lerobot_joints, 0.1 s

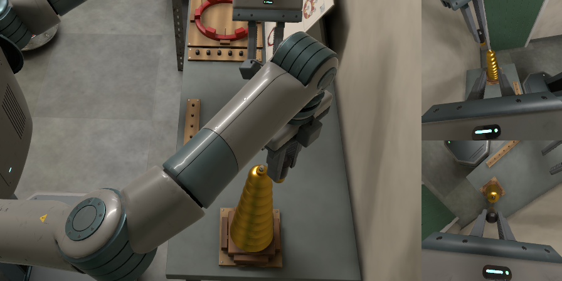R joints 119 19 -96 62 -68 105 -89, 690 -138 390, 0 0 -100, 71 70 0, 30. L joints 106 33 -79 80 -52 76 -38, 662 42 401, -1 -70 -71, -100 1 0, 33. Torso joints 598. Base. Camera 581 -588 1134, -2 56 -83, 100 3 0
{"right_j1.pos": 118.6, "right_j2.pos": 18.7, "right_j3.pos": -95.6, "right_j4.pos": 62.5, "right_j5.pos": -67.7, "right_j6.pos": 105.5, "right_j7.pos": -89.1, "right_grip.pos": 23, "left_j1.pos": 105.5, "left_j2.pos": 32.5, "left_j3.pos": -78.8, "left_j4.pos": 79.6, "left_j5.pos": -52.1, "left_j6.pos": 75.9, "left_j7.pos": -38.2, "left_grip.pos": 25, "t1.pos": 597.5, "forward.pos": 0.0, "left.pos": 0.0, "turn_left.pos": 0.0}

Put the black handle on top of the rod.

{"right_j1.pos": 119.0, "right_j2.pos": 18.8, "right_j3.pos": -95.3, "right_j4.pos": 64.5, "right_j5.pos": -67.1, "right_j6.pos": 105.3, "right_j7.pos": -87.0, "right_grip.pos": 12, "left_j1.pos": 105.5, "left_j2.pos": 32.5, "left_j3.pos": -78.8, "left_j4.pos": 79.6, "left_j5.pos": -52.1, "left_j6.pos": 75.9, "left_j7.pos": -38.2, "left_grip.pos": 25, "t1.pos": 597.6, "forward.pos": 0.0, "left.pos": 0.0, "turn_left.pos": 0.0}
